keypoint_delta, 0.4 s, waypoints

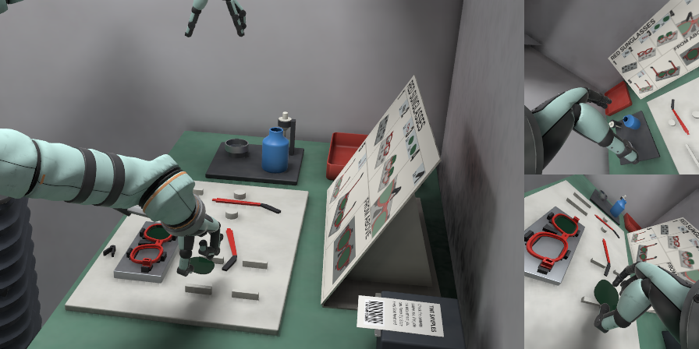R -78 594 953, 0 100 0, 57 0 82, 23, tips 13 15 91, 14 63 92, 5 38 54. L -80 317 1349, 0 100 0, -98 0 -20, 81, tips 13 10 103, 18 -89 104, 3 -90 105. Base. Camera 1472, 1 41 91, 100 -3 0

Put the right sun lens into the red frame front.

R500492500509500512491500488t500503499i501495499m500499501 L500500500500500500500500500 B500500500
